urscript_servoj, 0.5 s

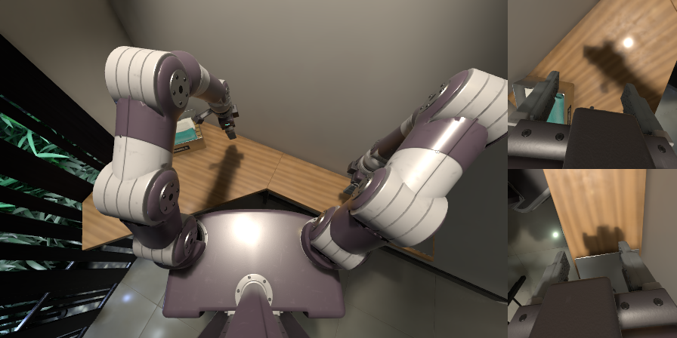R joints 39 11 37 114 0 17 -104, 289 -371 993, 0 -1 -100, 91 -42 1, 70. L joints -12 18 26 95 0 25 -64, 499 97 1073, 26 -5 -96, -94 -25 -24, 88. Torso joints 806. Base. Head 0 63. Camera 6 0 1662, 45 0 -89, 0 -100 0
servoj([0.6728, 0.1989, 0.6486, 1.9833, -0.0045, 0.3021, -1.8100]) # right
rq_move(64) # right
servoj([-0.2077, 0.3143, 0.4496, 1.6631, -0.0039, 0.4440, -1.1177]) # left
rq_move(16) # left
set_torso([0.806])
set_base([0.000, 0.000, 0.0000])
set_head([0.0025, 1.0985])

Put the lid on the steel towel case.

servoj([0.9753, 0.3242, 0.5918, 1.8216, 0.0074, 0.3967, -2.1232]) # right
rq_move(72) # right
set_base([0.000, 0.000, -0.0002])
